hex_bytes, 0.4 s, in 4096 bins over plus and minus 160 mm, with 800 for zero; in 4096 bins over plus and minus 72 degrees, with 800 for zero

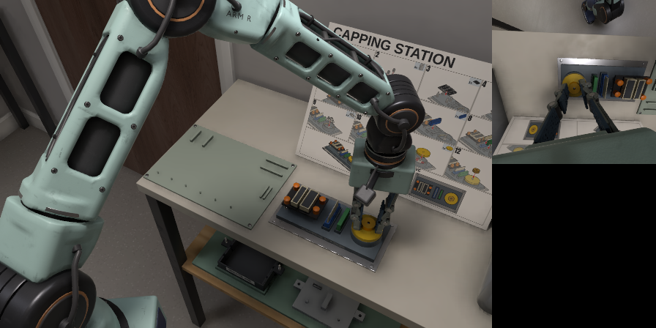R 185 716 492, 0 100 -1, -97 1 25, 27. Base. Camera 775, -5 74 67, 100 6 0

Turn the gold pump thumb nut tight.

7FD8027C6800800800C08800800800
